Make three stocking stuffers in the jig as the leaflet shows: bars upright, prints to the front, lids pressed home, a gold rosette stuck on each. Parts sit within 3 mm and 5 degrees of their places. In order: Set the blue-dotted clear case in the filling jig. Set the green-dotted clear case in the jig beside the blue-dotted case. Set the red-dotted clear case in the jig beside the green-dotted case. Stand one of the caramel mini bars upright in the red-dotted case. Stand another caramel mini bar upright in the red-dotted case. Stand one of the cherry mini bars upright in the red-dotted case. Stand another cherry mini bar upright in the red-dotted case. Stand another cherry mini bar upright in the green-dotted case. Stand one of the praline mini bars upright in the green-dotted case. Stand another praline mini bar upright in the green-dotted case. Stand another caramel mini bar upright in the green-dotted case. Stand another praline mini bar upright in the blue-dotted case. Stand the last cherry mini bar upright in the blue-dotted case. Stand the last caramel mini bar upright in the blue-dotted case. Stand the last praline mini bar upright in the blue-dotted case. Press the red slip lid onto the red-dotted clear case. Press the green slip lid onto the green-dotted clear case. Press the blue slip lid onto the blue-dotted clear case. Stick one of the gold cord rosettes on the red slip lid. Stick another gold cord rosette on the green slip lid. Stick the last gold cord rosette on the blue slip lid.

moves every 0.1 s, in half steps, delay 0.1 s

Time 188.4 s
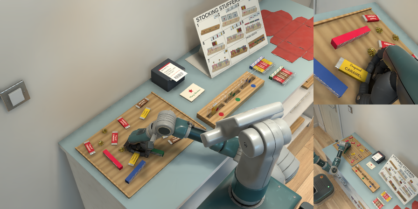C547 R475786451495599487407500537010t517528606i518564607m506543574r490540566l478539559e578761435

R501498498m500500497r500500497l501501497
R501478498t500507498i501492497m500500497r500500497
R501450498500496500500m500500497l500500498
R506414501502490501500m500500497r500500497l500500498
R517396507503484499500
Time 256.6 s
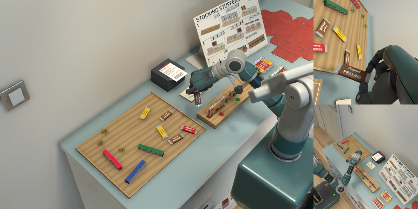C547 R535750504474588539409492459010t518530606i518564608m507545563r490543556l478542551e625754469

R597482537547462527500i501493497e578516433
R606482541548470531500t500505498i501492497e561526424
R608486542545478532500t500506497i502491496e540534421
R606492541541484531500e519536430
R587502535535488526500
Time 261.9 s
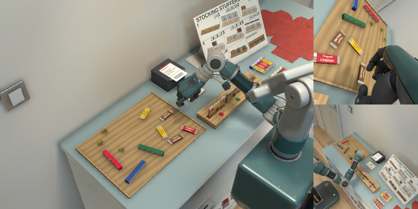C547 R522762496490599514416499445017t517524606i517570608m507544574r490540566l479539560e609752474

R398520454455512472500
R407534458458510476500
R425552466465508481500
R451564477473506486500
R479560489486504492500
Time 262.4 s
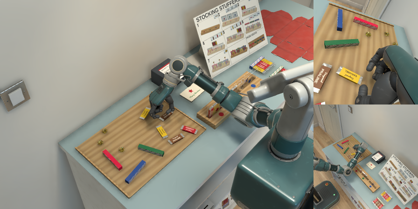C547 R499769485513596476412500453017t517524606i517570608m507544574r490540566l479539560e580749473

R495542496494502498500
R502520496
hold
hold
hold
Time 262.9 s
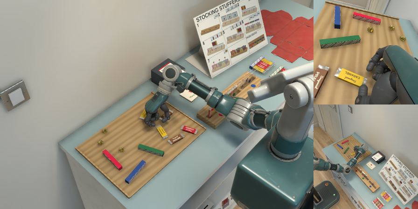C547 R496778483516594469411500455017t517524606i517570608m507544574r490540566l479539560e577750471

R501510498
R501520498
R502528496
R499526497
R499522497
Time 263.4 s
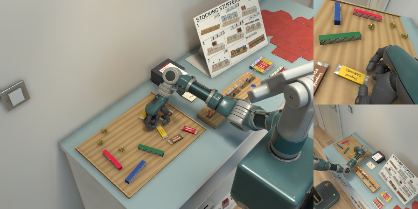C547 R496783483515594469411500455017t517524606i517570608m507544574r490540566l479539560e577751470

R501516498
R502508496
hold
hold
Rt501505500i500495500
hold
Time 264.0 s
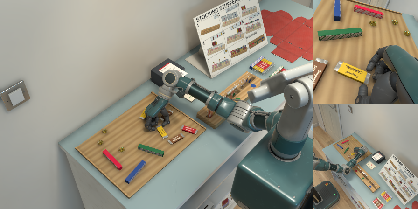C547 R496785483515594469411500455017t517525606i517569608m507544574r490540566l479539560e577752470

Ri500495500
Ri501495500
Rt499497500i500499500
Rt499500499i500497498m500500499r500500499l500500499
Rt500504498i501495497m500500497r500500497l500500497
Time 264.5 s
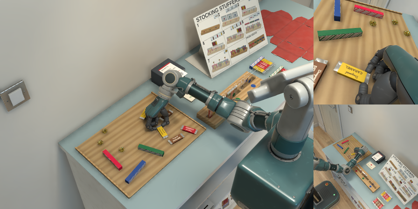C547 R496785483515594469411500455011t518527606i518564608m507544574r490540566l479539560e577752470

Rt500507498i501494497l501500497
R501488498502498501500m500500497r500500497
R499466497t500506498i501493498m500500497r500500497l501501497
R503434499506498502500t500505498i501494498m500500497
R508406501507496503500t500502499i501496499m500500497r500500497l500500498
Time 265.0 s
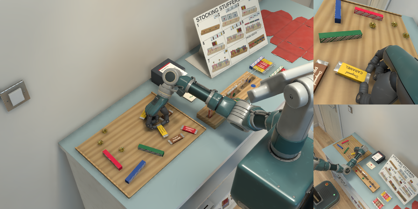C547 R496782483515594470411500454009t518529606i518564608m507544569r491540562l480539555e577751470

R528394510517492507500m500500497r499500497l500500498
R553396523526486511500i501495498m500500497r499501498
R582416537534482517500t500503498i501494497m500500497r500501498e579472545
R599442544539480521500t500504498i501493497l500501499e606476541
R608464548543480523500t500505498m500501498r500501498e620488525
